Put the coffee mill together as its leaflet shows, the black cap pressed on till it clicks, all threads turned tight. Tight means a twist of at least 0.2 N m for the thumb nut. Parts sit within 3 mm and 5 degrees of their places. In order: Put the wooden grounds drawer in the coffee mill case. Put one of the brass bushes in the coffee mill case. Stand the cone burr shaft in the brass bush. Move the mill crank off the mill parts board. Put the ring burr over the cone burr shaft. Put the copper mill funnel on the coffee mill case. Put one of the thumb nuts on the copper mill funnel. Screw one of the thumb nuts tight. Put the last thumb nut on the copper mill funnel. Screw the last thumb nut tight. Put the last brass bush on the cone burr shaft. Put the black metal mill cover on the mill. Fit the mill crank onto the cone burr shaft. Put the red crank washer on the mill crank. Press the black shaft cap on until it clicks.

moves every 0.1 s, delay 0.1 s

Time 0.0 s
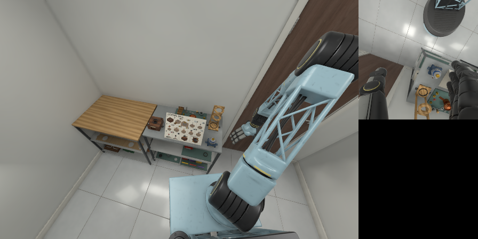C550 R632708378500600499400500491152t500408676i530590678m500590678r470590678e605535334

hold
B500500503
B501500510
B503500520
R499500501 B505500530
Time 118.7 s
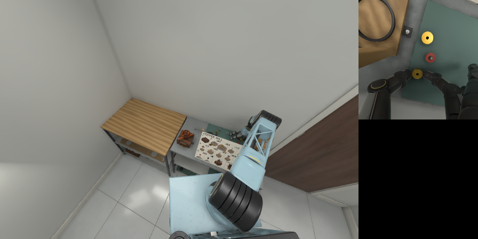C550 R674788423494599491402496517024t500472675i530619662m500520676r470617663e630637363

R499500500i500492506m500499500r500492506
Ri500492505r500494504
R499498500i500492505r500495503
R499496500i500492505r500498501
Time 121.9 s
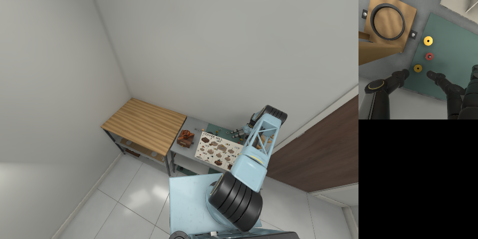C550 R675777423495599489400496509041t500466676i530625657m500531678r470625657e630627363

hold
hold
R500502499
R499505499
R499512500501500499500
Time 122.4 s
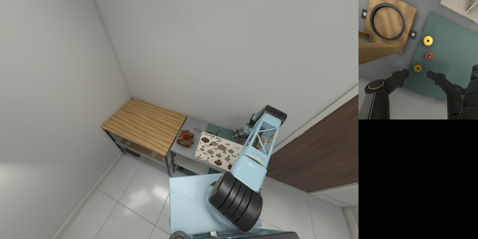C550 R675778423495599490400496509041t500466676i530625657m500531678r470625657e630628363

R499517500
R499520499
R499518500
R499512500
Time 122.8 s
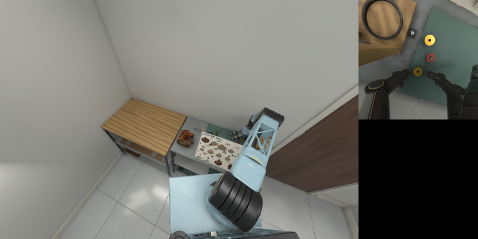C550 R675784423496599490400496509041t500466676i530625657m500531678r470625657e630633363

R500506500
hold
hold
Rt500502500m500499501
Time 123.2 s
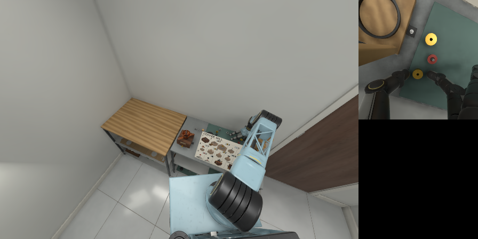C550 R675787423495599490400496509042t500466676i530625657m500531678r470625657e630637363

Rt500506500m500495501
Rt500509500m500492500
Rt500511500m500489500
Rt500506500m500489500
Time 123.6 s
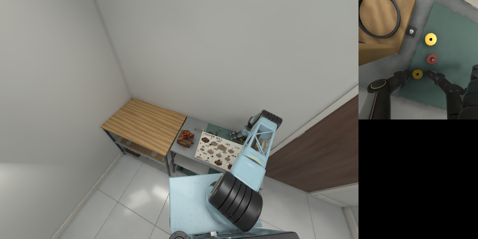C550 R674787423495599491400496509035t500472676i530625657m500530679r470625657e630636363

Rt500500499m500493499
Rt500499499m500492499
Rt500506498i500499501m500494498r500499501
Rt500509498i500495504m500490497r500495505
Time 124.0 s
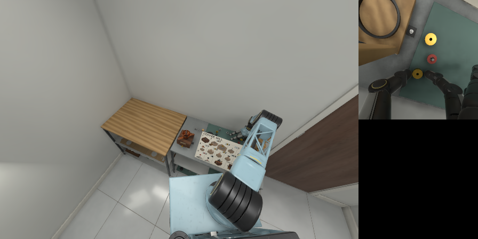C550 R674787423495599491400496509031t500472676i530625657m500526679r470625657e630636363

Rt500511497i500493506m500487496r500493506
Ri500493506r500493506
Ri500492506r500492506
Rt500508498i500492506r500492506
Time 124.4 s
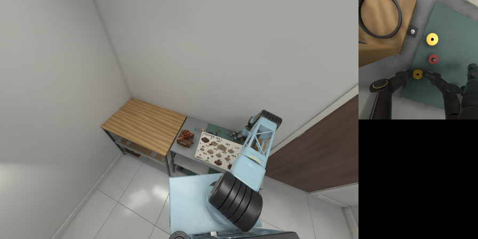C550 R675787423496599491400497509021t500475676i530618663m500520677r470618663e630637363

Ri500492506r500492506
Ri500492505r500492505
Ri500492505r500492505
R498498500i500493504r500494504
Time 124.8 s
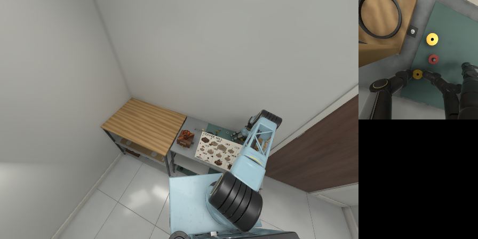C550 R675787423496599491400497509021t500475676i530608670m500520677r470608670e630636363

R497493500i500493504r500493504
R495481501500501501500
R491468502500503501500i500495502m500494498r500498501
R479465504500505500500r500498501
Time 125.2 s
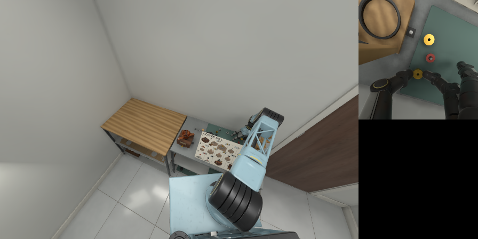C550 R673782423495599491401496510021t500476676i530600674m500520677r470600674e630632363

R465469507500507500500t500506498i500497501m500494498r500499500
R454480510499507500500t500505498i500499500r500500499
R448489511499507500500t500506498m500493498r500500499e471476519
R446494510499506501500m500492497r500497501e470482519
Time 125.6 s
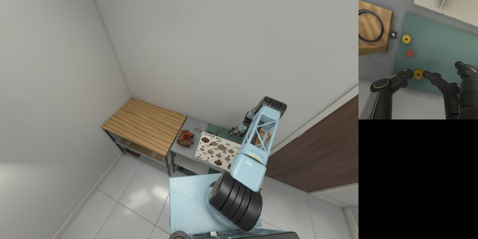C550 R658771427495600491402497520021t500477676i530597675m500521677r470599674e624615368

R447494511500506501500t500507498i500499501m500490497
R447494511500506500500i500498501r500496502
R446494511499506500500
R446495511499506500500t500506498
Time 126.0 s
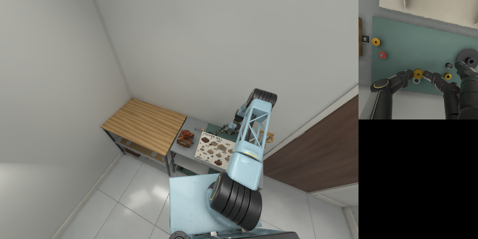C550 R635769431495600492404497529020t500477676i530596676m500521677r470596675e611607375

R447495510500505501500
R447494511500505501500
R447494510500506500500
R446495511500506500500
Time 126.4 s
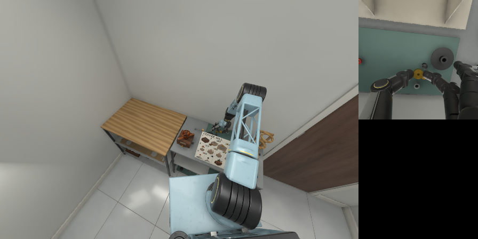C550 R611767436494599492407497537020t500477676i530595676m500521678r470595676e597601381

R447494512500506500500
R447495511499506501500e463495510
R447494511499505501500
R446495511500505500500
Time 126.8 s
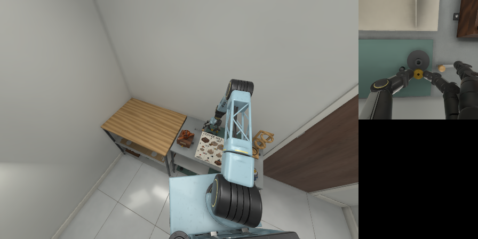C550 R589765440493599492411497545020t500477676i530595676m500521678r470595676e582598385

R446494510500506500500
R447494506500507500500
R447494501500507500500
R448495491500506500500
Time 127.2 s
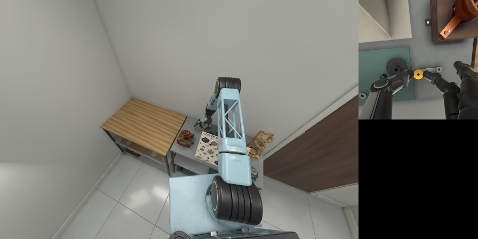C550 R566762444493600493416498554020t500477676i530595676m500521678r470595676e566595387

R451494481500505500500
R457494476500505500500
R463495474500505500500e472485496
R472498479
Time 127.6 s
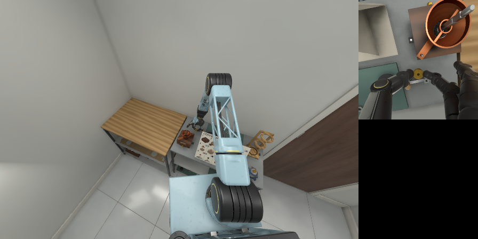C550 R546760436493600494420498560020t500477676i530595676m500521678r470595676e552589386

R481500485499502501500
R491502493t500505499m500491497
R498503498t500503499i500503499m500495498r500502499
R500502500500500500500t500502500i500507497m500496499r500507497
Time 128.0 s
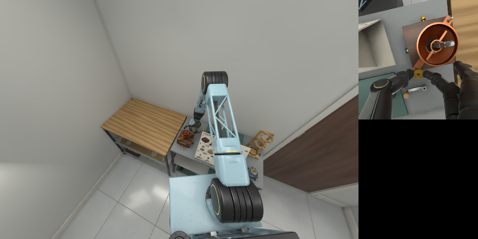C550 R539760430492599494422497563021t500477676i530595676m500521677r470595676e545586385

Ri500510495r500510495
Ri500509495r500510495
Rt500503499i500507496r500507496
R500500500
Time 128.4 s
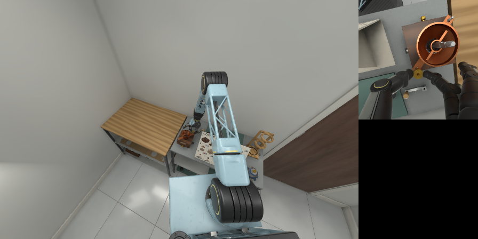C550 R539761430492600494422497563022t500476676i530605671m500521678r470605671e545587385

Ri500503498r500503498
hold
hold
R501502499
R501504498
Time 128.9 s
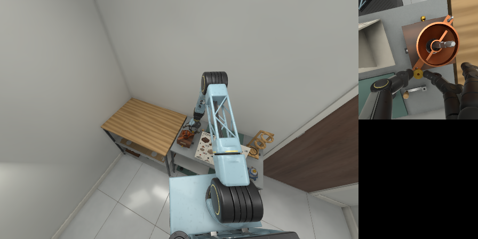C550 R539761430492600494422497563022t500476676i530608669m500522678r470609669e545587385

R500507498
R500509499
R501510499
R501510500501501499500
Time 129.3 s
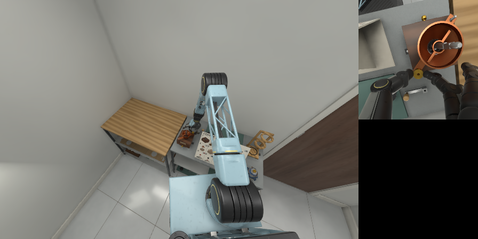C550 R539764430492599494422498563022t500476676i530609669m500522678r470609669e546589386

R500507500
R499504500500501500500
R500502499500506500500
R500501499500512500500
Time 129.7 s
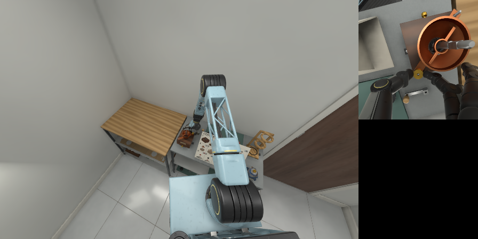C550 R539767430493600495423498564022t500476676i530609669m500521678r470609669e545592387

R500501499500517500500t500503499m500494498
R500501500500519500500t500504499i500498501m500493498r500498501
R501500500500518500500i500495503m500492497r500495503
R501500499500515500500t500505498i500493504m500491497r500493504
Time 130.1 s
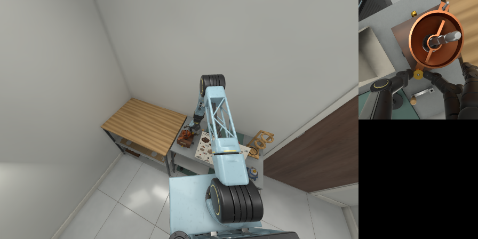C550 R539767430492600497439498580021t500477676i530608669m500521677r470609669e544591387

R500500499500509500500t500506498i500493504m500490497r500492505
Ri500492504r500492504
Ri500493503m500492497r500494503
Rt500503499i500498501m500495498r500498501
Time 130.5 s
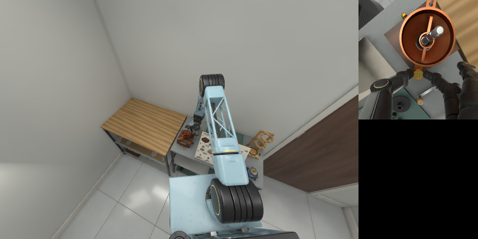C550 R539767430491600498452498588020t500477676i530600673m500521677r470600674e543591387

Rt500501500i500502499m500497499r500502499
Ri500502499m500499500r500502499
Rt500499500m500499500r500501500
Rm500500499
Rt500499500m500501500r500499500
Rt500499500r500499500
Rt500497500m500502500
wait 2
Ri500511494r500512493
Rt500499500i500518489r500516490
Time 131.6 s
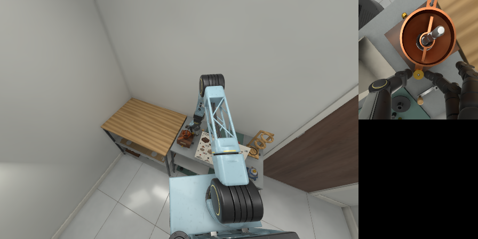C550 R539767430491600498451498587028t500473676i530599674m500525677r470598675e543591387

Ri500519488m500501501r500516490
R500499500500500501500i500515490r500513491
R497498498499500503500i500509493r500510492
R494497497498500506500i500505496r500508494
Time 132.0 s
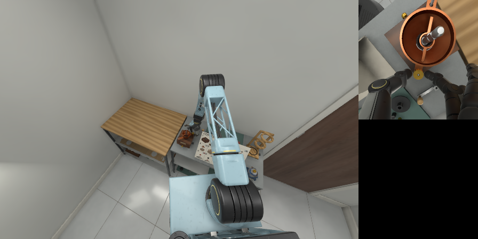C550 R539767430491600498451497587030t500473676i530619662m500526678r470616664e544591387

R492497496497500508500r500505496
R494498495497500507500i500502498r500503498
R500499489498500505500
R506499485r500501499
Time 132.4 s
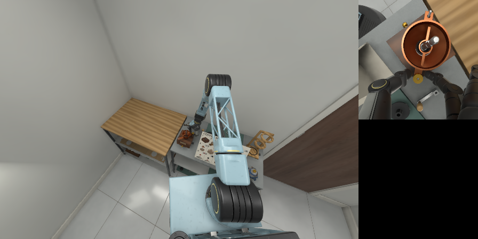C550 R536766428482598494452496588030t500472676i530624658m500526678r470624658e552591387

R510500494
R509500506
R512501511m500497499
R516500510m500495499
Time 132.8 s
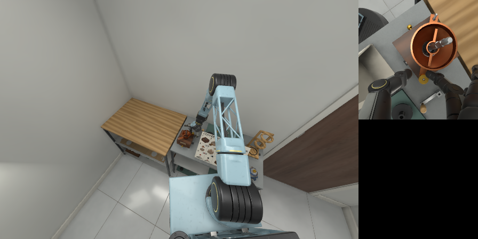C550 R538766425480598493451496587033t500472676i530625657m500529679r470625657e557591387

R519500504m500494498
R517501500m500492498e506502500
R506501507m500490498
R494501516m500490498
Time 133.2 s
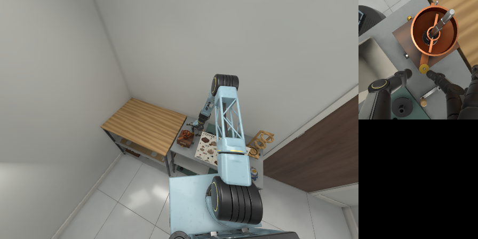C550 R545766428480598494452496588035t500472676i530625657m500530679r470625657e560591387

R488500521
R488500519m500501500
R492500507m500504501
R492500493
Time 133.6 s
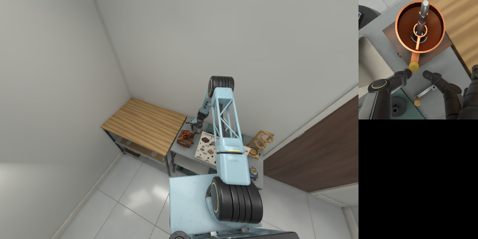C550 R542766435480598493452496588027t500471676i530625657m500521677r470625657e556594388

R487500489t500503499
R483500490
R481500497t500505499
R483500500t500507498
